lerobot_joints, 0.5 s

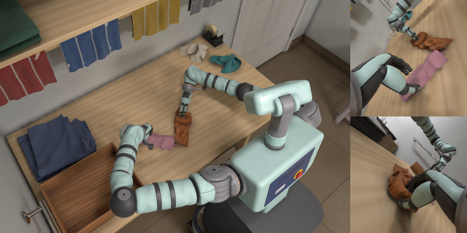R joints 74 13 -36 32 146 -116 -60, 532 12 822, -23 35 -91, -50 76 42, 26, tips 13 20 104, 18 59 106, 3 59 105. L joints 70 92 -66 116 119 -48 -9, 474 266 912, 0 0 -100, -56 83 0, 37, tips 13 -14 104, 18 -64 105, 3 -64 105. Torso joints 194. Base. Camera -114 575 2052, 44 -35 -83, -60 -80 2
{"right_j1.pos": 74.2, "right_j2.pos": 13.0, "right_j3.pos": -36.4, "right_j4.pos": 32.4, "right_j5.pos": 145.5, "right_j6.pos": -116.5, "right_j7.pos": -60.4, "right_grip.pos": 33, "right_thumb_x.pos": 12.5, "right_thumb_y.pos": 20.0, "right_thumb_z.pos": 104.3, "right_index_x.pos": 17.6, "right_index_y.pos": 58.7, "right_index_z.pos": 105.6, "right_middle_x.pos": 3.3, "right_middle_y.pos": 59.4, "right_middle_z.pos": 105.4, "left_j1.pos": 70.1, "left_j2.pos": 92.0, "left_j3.pos": -66.2, "left_j4.pos": 115.9, "left_j5.pos": 119.4, "left_j6.pos": -48.4, "left_j7.pos": -9.5, "left_grip.pos": 46, "left_thumb_x.pos": 13.1, "left_thumb_y.pos": -14.3, "left_thumb_z.pos": 104.5, "left_index_x.pos": 17.5, "left_index_y.pos": -63.6, "left_index_z.pos": 105.3, "left_middle_x.pos": 3.3, "left_middle_y.pos": -63.7, "left_middle_z.pos": 105.1, "t1.pos": 194.1, "forward.pos": 0.0, "left.pos": 0.0, "turn_left.pos": 0.0}

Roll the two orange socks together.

{"right_j1.pos": 73.3, "right_j2.pos": 13.0, "right_j3.pos": -36.7, "right_j4.pos": 34.6, "right_j5.pos": 144.2, "right_j6.pos": -114.9, "right_j7.pos": -60.2, "right_grip.pos": 0, "right_thumb_x.pos": 14.4, "right_thumb_y.pos": 42.5, "right_thumb_z.pos": 98.5, "right_index_x.pos": 16.6, "right_index_y.pos": 41.3, "right_index_z.pos": 100.9, "right_middle_x.pos": 3.2, "right_middle_y.pos": 48.2, "right_middle_z.pos": 102.7, "left_j1.pos": 70.1, "left_j2.pos": 91.9, "left_j3.pos": -66.2, "left_j4.pos": 115.9, "left_j5.pos": 119.4, "left_j6.pos": -48.5, "left_j7.pos": -9.5, "left_grip.pos": 46, "left_thumb_x.pos": 13.2, "left_thumb_y.pos": -14.3, "left_thumb_z.pos": 104.5, "left_index_x.pos": 17.5, "left_index_y.pos": -63.7, "left_index_z.pos": 105.3, "left_middle_x.pos": 3.1, "left_middle_y.pos": -63.9, "left_middle_z.pos": 104.8, "t1.pos": 194.1, "forward.pos": 0.0, "left.pos": 0.0, "turn_left.pos": 0.0}
